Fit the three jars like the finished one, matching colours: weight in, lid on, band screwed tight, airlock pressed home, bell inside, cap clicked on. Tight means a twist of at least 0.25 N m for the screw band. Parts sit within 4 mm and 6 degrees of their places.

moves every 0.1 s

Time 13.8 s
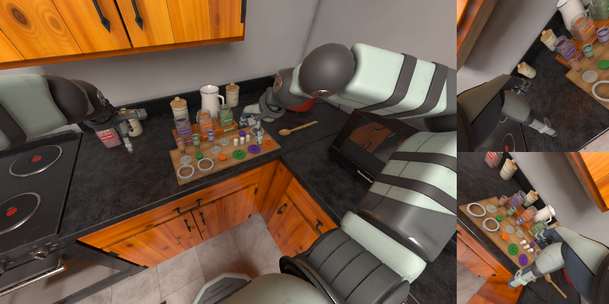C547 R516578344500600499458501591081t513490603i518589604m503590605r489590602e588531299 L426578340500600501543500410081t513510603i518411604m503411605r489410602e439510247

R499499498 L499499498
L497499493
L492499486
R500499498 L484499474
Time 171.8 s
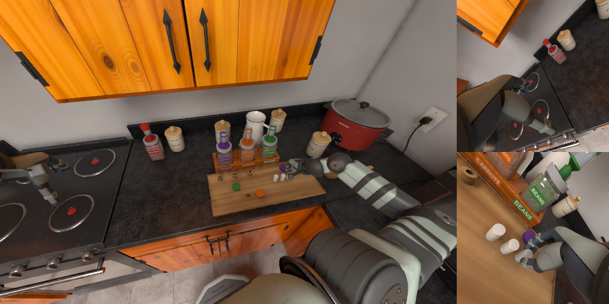C547 R574657362500600500491500600015t512524605i521551606m505553606r492534556e612595280 L402578302501600500543500410081t513510603i518411604m503411605r489410602e406514211

Rt501509497i499498498m500497498r500500498
R500492498t502514496i499497498m500495498
R500483498t502511497m500496498r500500497
R499470498
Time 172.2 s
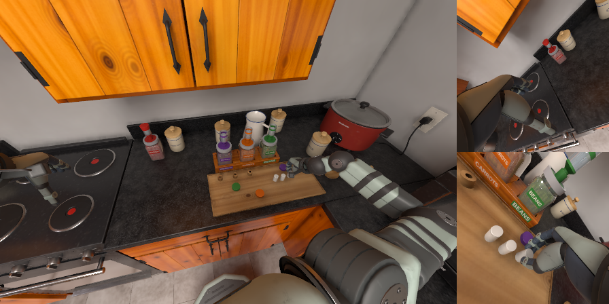C547 R574653362500600500491500600013t513526604i520551605m506553605r492534554e613594280 L402578302501600500543500410081t513510603i518411604m503411605r489410602e405514211

R499458499t501509498r500500498
R499452500i499495499r500500498
R498451501
R495451506t501511497i499494498m499495498r500500498
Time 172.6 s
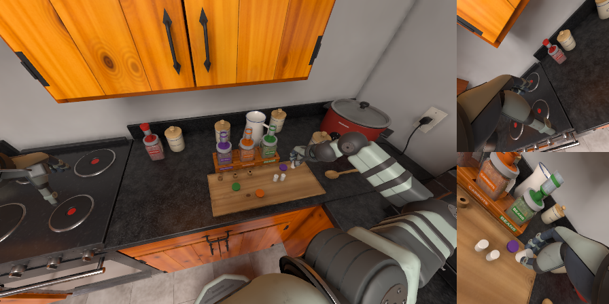C547 R573634363500600500491500600013t513526604i520551606m506553605r492534551e613588284 L402578302501600500543500410081t513510603i518411604m503411605r489410602e405514211

R491452512r500500498
R487456518
R483459522i499495498r500501498
R481463525
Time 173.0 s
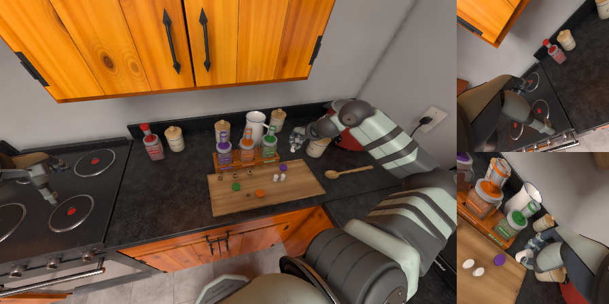C547 R568614371500600500491500600013t513526604i520551605m505553605r492534549e609572295 L402578302501600500543500410081t513510603i518411604m503411605r489410602e405514211

R480465528
R480466529
R479470530r500501499
R477481532
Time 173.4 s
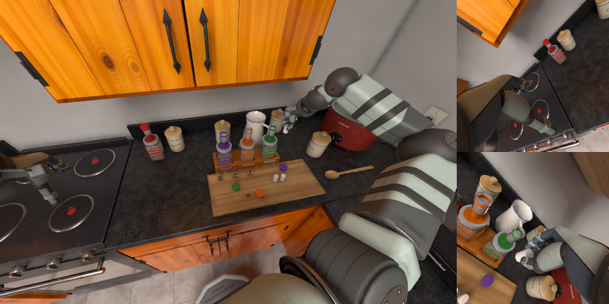C547 R561601382500600500491500600013t513526604i520551605m505553605r492535548e598555305 L402578301501600500543500410081t513510603i518411604m503411605r489410602e406514211

R477494532
R482502525
R489504515
R496503506
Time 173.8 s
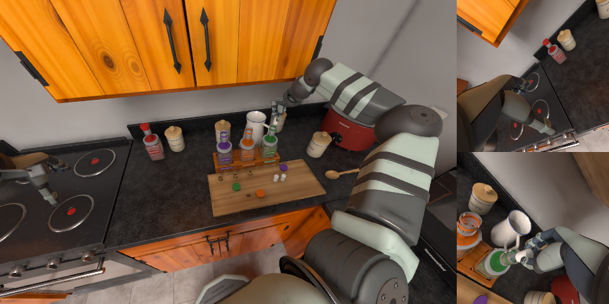C547 R552600396500600500491500600013t513526604i520551605m505553605r492536547e587549312 L402578301501600500543500410081t513510603i518411604m503411605r489410602e406514211

hold
hold
hold
hold
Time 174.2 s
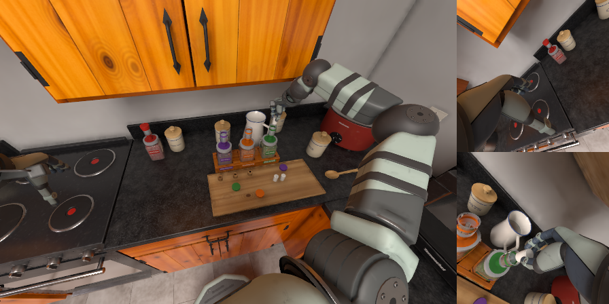C547 R552600396500600500491500600013t513526604i520551605m505553605r492536547e587549313 L402578301501600501543500410081t513510603i518411604m503411605r489410602e406514211

hold
R498507498
R498514498t500508498i499496499m500496499
R499517498t500503500i500499500m500499500
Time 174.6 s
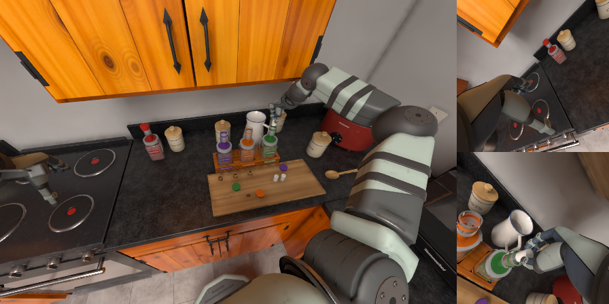C547 R551603396500600500491500600013t513526604i520551605m505553605r492536547e587550313 L402578301501600500543500410081t513510603i518411604m503411605r489410602e406514211

R499515498t500499500i500501500m500501500
R500508498
R500502498t500499500i500501500m500501500
Ri500501500m500501500
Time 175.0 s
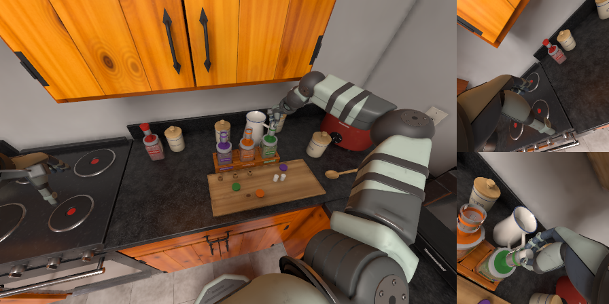C547 R551608396500600500491500600017t512524605i521552605m505554605r492536547e588552313 L402578301501600500543500410081t513510603i518411604m503411605r489410602e406514211

Rt500497500i500503500m500503500
hold
Ri500504500r500499502
Rr500499504
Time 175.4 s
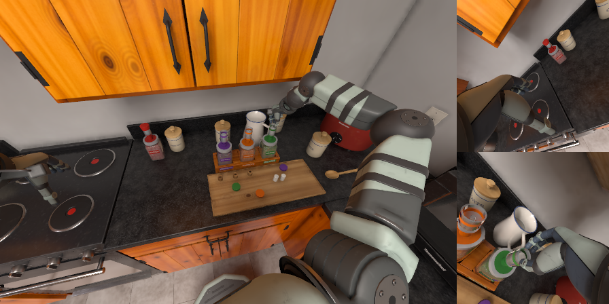C547 R551608396500600500491500600022t512522605i521555605m505557605r492536548e588552313 L402578301501600500543500410081t513510603i518411604m503411605r489410602e406514211

Rr500499504
Ri499501500r500499505
Rr500499504
Rm500501500r500499504
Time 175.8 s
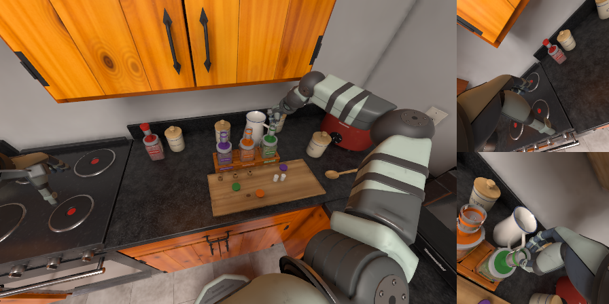C547 R551608396500600500491500600023t512521605i520557605m505557605r492534553e588552313 L402578301501600500543500410081t513510603i518411604m503411605r489410602e406514211

R501494496t501497500i500503500m500503500r500500502
R502488493
R507490480
R513495465500499500500t500499500
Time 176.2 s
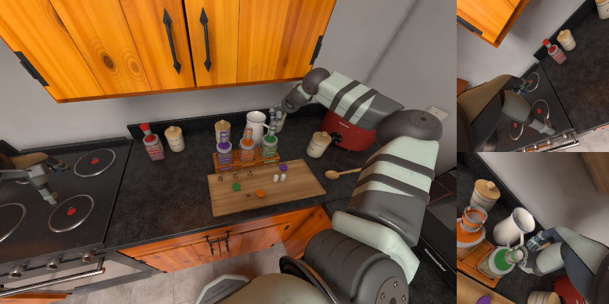C547 R553605392500600500491500600028t513519605i520560605m505560605r492534555e591552310 L402578301501600500543500410081t513510603i518411604m503411605r489410602e406514211

R517503456t500498500i500502500m500502500
R518512455500499500500
R516522459
R514529464500499500500
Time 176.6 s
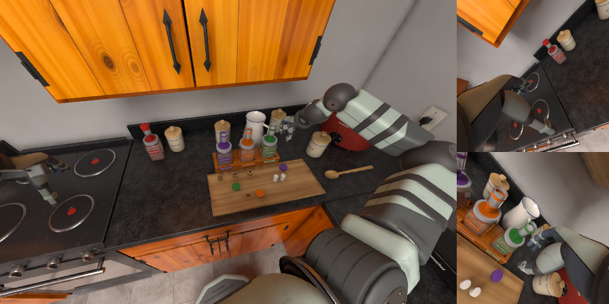C547 R560610374500600501489499599032t513517605i520562605m505562605r492534555e605564300 L402578301501600501543500410081t513510603i518411604m503411605r489410602e405514211

R512535469
R510539472499499499500
R508542477
R506545482500499500500e508526478
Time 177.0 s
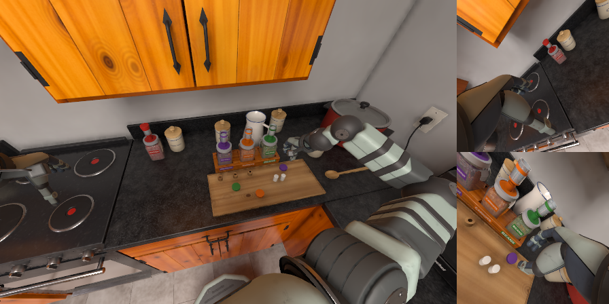C547 R564627362500600500488500599032t513517605i520562605m505562605r492534555e611581290 L402578301501600500543500410081t513510603i518411604m503411605r489410602e406514211

R503545489e505517483
R501544495e502512490
R500535498e501506495
R500522499e500502498
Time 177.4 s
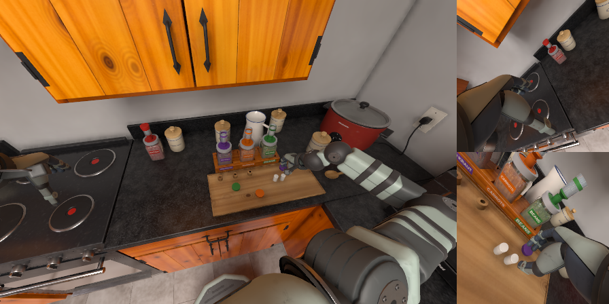C547 R565646359500600500487500599032t513517605i520562605m505562605r492534555e613587284 L402578302501600500543500410081t513510603i518411604m503411605r489410602e405514211

R499511499
hold
hold
hold
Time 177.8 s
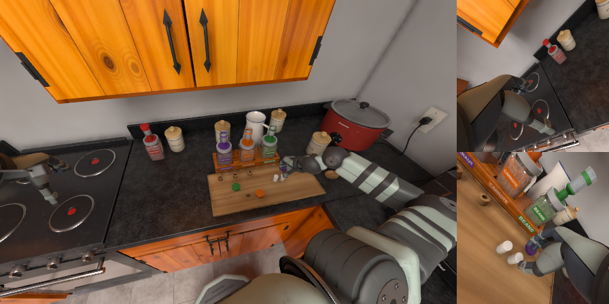C547 R565649359500600500487500599032t513517605i520562605m505562605r492534555e613588284 L402578302501600500543500410081t513510603i518411604m503411605r489410602e405514211

R500507499t500502500i500499500m500499500
R500515500t500505500i500495500m500496500
R500515500t500506500m500495500
R500511499t500505500i500495500
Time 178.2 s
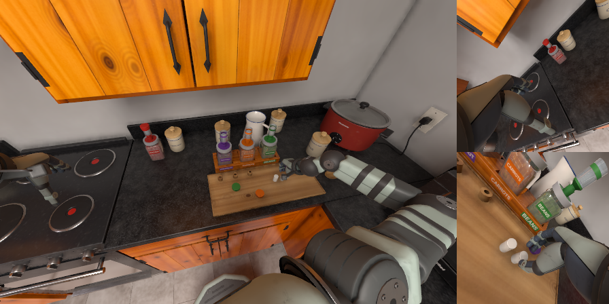C547 R565654360500600500487500599025t513521605i520558605m505559605r492534555e613587284 L402578302501600500543500410081t513510603i518411604m503411605r489410602e405514211

R500507498t500504500i500495500m500495500
R499504498t500504500i500495500m500495500
Rt500504500i500495500
Rt500504500i500495500m500495500
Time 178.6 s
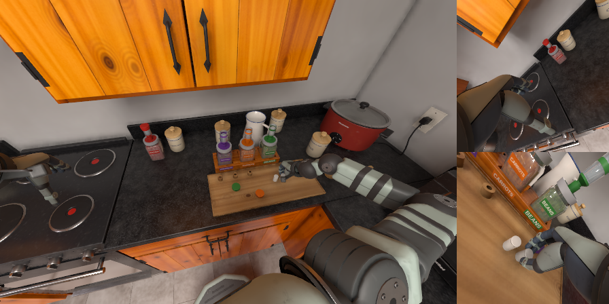C547 R565657359500600500487500599016t513525605i520553606m505554605r492534555e613587285 L402578302501600500543500410081t513510603i518411604m503411605r489410602e405514211

Rt500499500i500499500m500497500
R500499499t500505498i499498499m500499499
R500498499t501510497i499496498m500498498r500500498
R500491499t501514496i499495498m500497498
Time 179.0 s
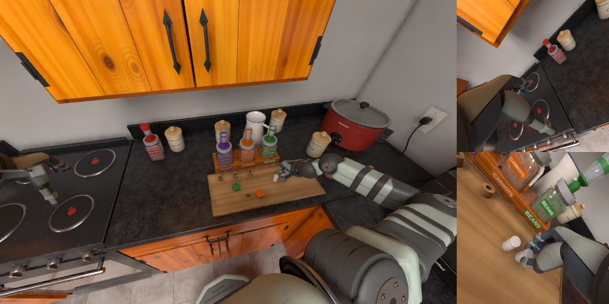C547 R566656359500600500487500599014t513526604i520552605m505553605r492534554e613587285 L402578302501600500543500410081t513510603i518411604m503411605r489410602e405514211

R500481498t501512497m500495498r500500497
R499466498t501510497i499494498
R498454499r500500498
R494450503500499500500r500500498
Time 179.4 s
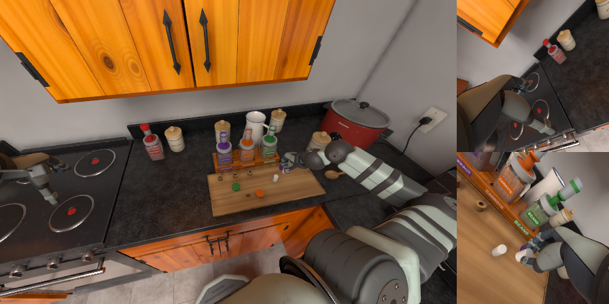C547 R565641360500600500487500599013t513527604i520552605m505553605r492534552e613587285 L402578302501600500543500410081t513510603i518411604m503411605r489410602e405514211

R488450507
R482453512r500500498
R476456516
R471460519r500501498
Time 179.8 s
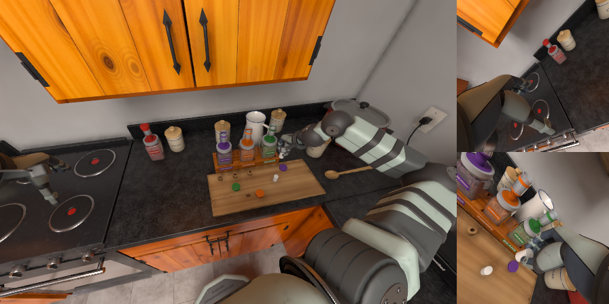C547 R556621367500600500486500599013t513526604i520552605m505553605r492534550e608573295 L402578302501600500543500410081t513510603i518411604m503411605r489410602e405514211

R468464521500499500500
R466465522
R466466522500499500500r500501498
R467467522
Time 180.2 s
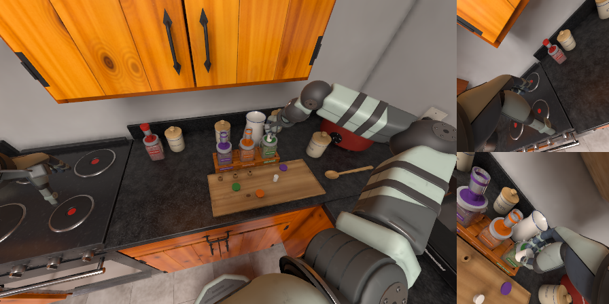C547 R542606377500600500485500599013t513526604i520552605m505553605r492535548e596554307 L402578301501600500543500410081t513510603i518411604m503411605r489410602e406514211

R466469523
R464479525
R464492525500499500500
R472501519
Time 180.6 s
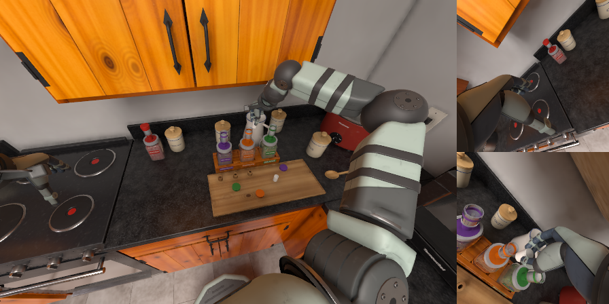C547 R527599389500600500484500599013t513526604i520552605m505553605r492536547e579543315 L402578301501600501543500410081t513510603i518411604m503411605r489410602e406514211

R483505511
R493504504
hold
hold
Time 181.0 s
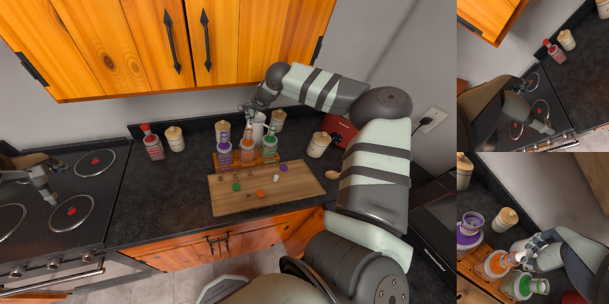C547 R523600391500600500484500599013t513526604i520552605m505553605r492536547e573542318 L402578301501600501543500410081t513510603i518411604m503411605r489410602e406514211

hold
hold
hold
hold
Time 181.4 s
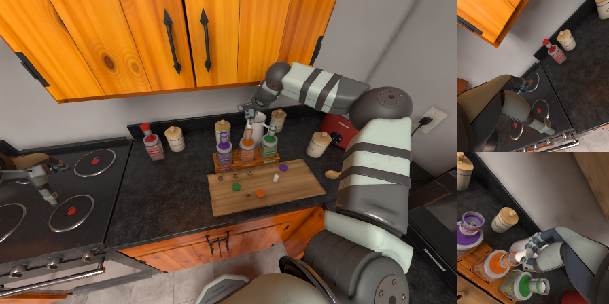C547 R523600391500600500484500599013t513526604i520552605m505553605r492536547e574542318 L402578301501600500543500410081t513510603i518411604m503411605r489410602e406514211

hold
hold
R500507497
R500515497t500508498i499496499m500496499
R500518498t500503500i500499500m500499500
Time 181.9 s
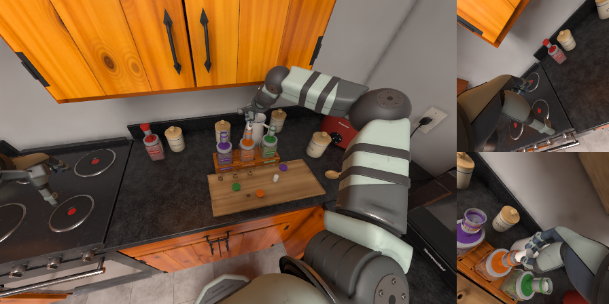C547 R523603390500600500484500599013t513526604i520552605m505553605r492536547e574544318 L402578301501600501543500410081t513510603i518411604m503411605r489410602e406514211

R500515499t500499500i500501500m500501500
R500508498
Rt500499500i500501500m500501500
R500499498i500501500m500501500
